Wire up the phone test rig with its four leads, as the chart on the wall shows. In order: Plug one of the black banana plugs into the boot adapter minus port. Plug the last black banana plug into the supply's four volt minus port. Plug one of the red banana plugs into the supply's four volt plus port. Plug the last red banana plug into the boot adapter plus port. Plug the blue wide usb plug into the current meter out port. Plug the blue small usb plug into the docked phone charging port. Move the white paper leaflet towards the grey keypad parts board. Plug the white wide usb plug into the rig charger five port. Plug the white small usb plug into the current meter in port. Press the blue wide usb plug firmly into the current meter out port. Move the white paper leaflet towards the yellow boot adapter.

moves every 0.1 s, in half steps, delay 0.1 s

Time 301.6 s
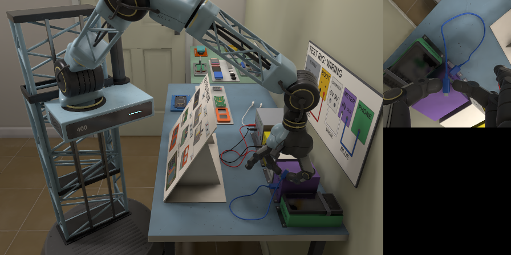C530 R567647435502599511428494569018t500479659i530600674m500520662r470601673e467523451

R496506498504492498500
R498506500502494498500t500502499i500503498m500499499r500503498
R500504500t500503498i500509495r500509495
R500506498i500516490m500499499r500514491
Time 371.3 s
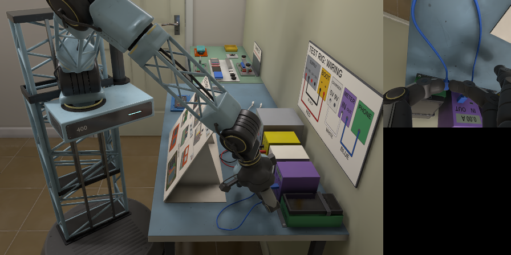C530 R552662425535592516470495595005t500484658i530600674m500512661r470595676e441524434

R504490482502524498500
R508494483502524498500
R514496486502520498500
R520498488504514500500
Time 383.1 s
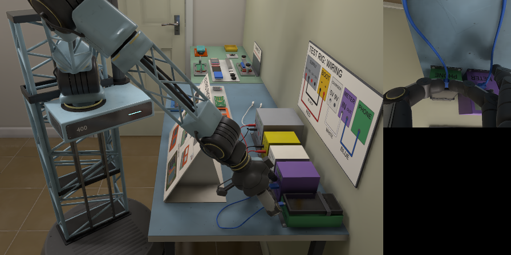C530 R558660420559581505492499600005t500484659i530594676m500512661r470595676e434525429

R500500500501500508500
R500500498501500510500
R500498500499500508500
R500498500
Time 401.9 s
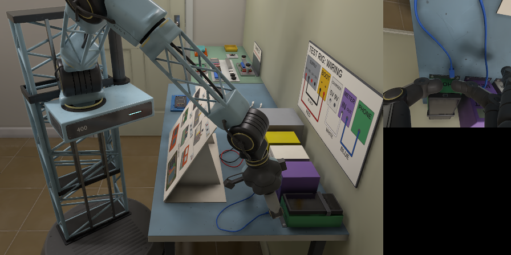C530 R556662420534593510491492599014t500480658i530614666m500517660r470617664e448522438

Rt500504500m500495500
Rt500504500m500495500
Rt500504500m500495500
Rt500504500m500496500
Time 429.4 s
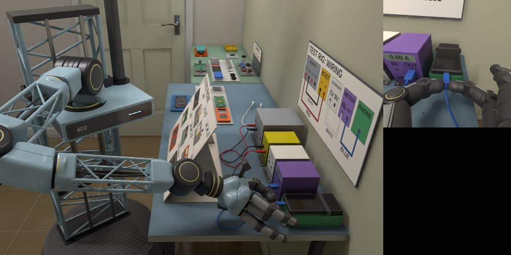C530 R559660419593537504503501400005t500483658i530594677m500512660r470595676e385603398

R514502500
hold
R512500499
hold
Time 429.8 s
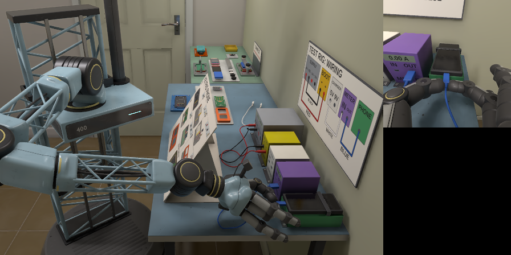C530 R559660419593537504504501400006t500483658i530594677m500512660r470594676e386604398

hold
R512502497
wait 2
R508502497
R506502497
R502502498
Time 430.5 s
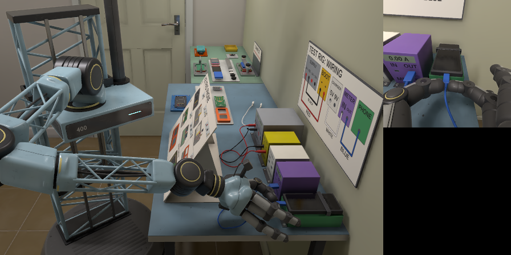C530 R560660419593537504504501400006t500483658i530594677m500512659r470594676e386604398

R500502498
R498502498
hold
Rt500512493m500483490
Rt500508496i500499500m500488494r500499501
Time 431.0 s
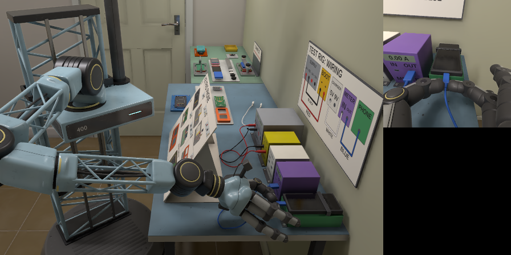C530 R559660419593537504504501400005t500483658i530594677m500512660r470594676e385604398

Rt500507497m500491495
hold
Ri500501500r500501500
Rt500503498m500495497r500501500
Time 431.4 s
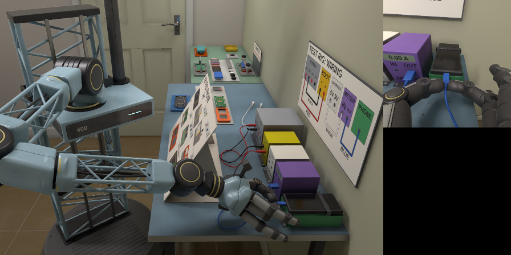C530 R559660419593537503503501400005t500483659i530593677m500512660r470593677e385604398

R498500500t500500499i500499500m500499500
Rt500499500i500499500m500501500r500499500
Rt500499500
Rt500498500m500502500
Rt500497500i500509496m500505500r500509496
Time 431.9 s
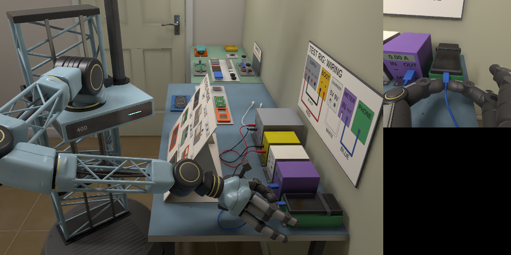C530 R559660419593537503503501400007t500482658i530593677m500512660r470593677e385604398

Rt500494500i500517491m500507500r500519490
Rt500496500i500517491r500521488
Rt500498500i500516490r500518489
Ri500515490r500514489
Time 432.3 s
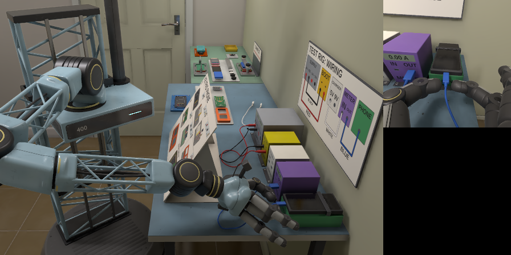C530 R559660419593537503503501400017t500478658i530609669m500518660r470612667e385604398

Ri500513490r500510492
hold
Ri500503497
Ri500505496r500501499
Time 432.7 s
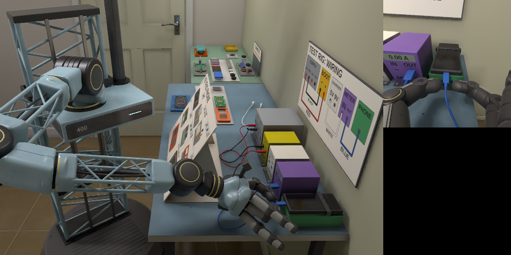C530 R559660419593537503503501400018t500478658i530621661m500519661r470624658e385604398

hold
Ri500504496
R500496500i500501499
R498490500
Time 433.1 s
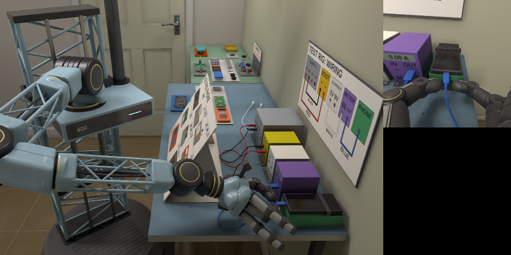C530 R559660419593537503503501400018t500478658i530625657m500519661r470624657e385604398

R494474501
R490458503
R490446503498498504500t500498499m500503499e494434503
R492446501493496507500t500494500m500507500e505402507
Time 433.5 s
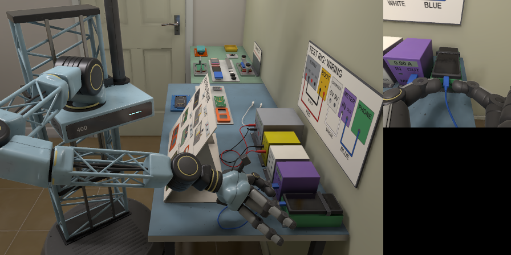C530 R558654419593537503503501400018t500478658i530625657m500519661r470624657e384599399

R496446500491496511500t500491500m500510500e517374512
R498452502488496513500t500489501m500511500e526362519
R500458502488494513500
R500464500488494513500
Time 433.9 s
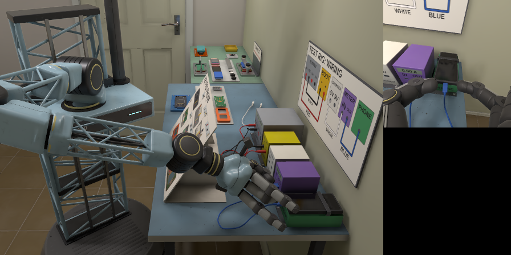C530 R557644419590544503506495400037t500469658i530625657m500530660r470624657e386577401

R500464500488494513500t500497500
R500464502488494513500t500499499
R500464500490494513500
R500466498490494513500
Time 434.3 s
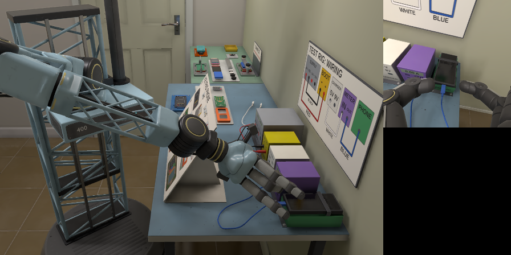C530 R556637419586551503511487401044t500466658i530625657m500532660r470624657e393552408

R500464500490494513500
R500464502490492513500
R500464500490492515500
R502464500488492515500
